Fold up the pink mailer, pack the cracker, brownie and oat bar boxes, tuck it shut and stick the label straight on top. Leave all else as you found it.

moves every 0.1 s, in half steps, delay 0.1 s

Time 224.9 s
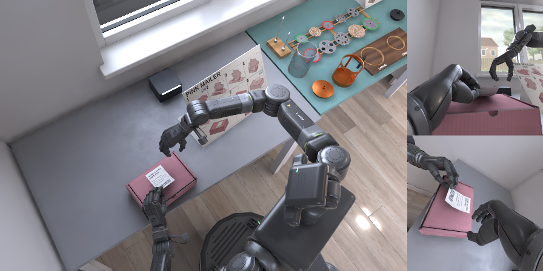C564 R486824384503600492407500464034t515523624i521571626m504571626r487572622l472574609e581781418 L474832348513529595552580469000t515458624i521447625m504448625r488452621l473449609e477797230

R434520436502482501500e422504447
R442532442501488502500
R453542451
R476536474
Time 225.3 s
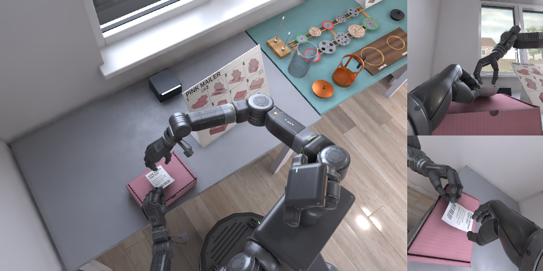C564 R472828371504600493412500453034t515523624i521571626m504571626r487572622l472574609e566782408 L474832348513529595552580469000t515458624i521447625m504448625r488452621l473449609e477797230

R493526490
R502516501
R502516501
R502516501
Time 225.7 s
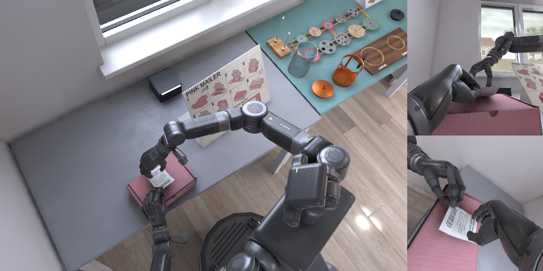C564 R468835367503600493412500452034t515523624i521571626m504571626r487572622l472574609e562785404 L474832348513529595552580469000t515458624i521447625m504448625r488452621l473449609e477797230

R502518499
R504516499
R504514499
hold
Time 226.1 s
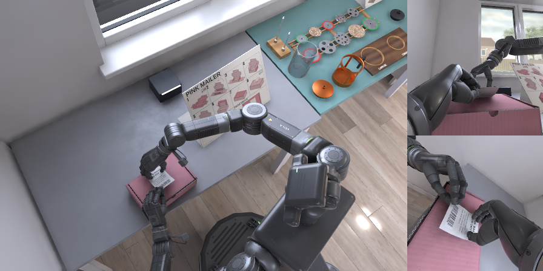C564 R468837367503600493412499452033t515523624i521571626m504570625r487572622l472574609e562787403 L474832348513529595552580469000t515459624i521447625m504448625r488452621l473449609e477797230

Rm500502501 Lt501494498i500504498m500503499
Rm500503501 L502496499t500498500i500502500m500501500
L501494502t500501500i500499500m500499500r500499500l500499500
Rm500504502 L499494502t500501500i500499500r500498500l500498500
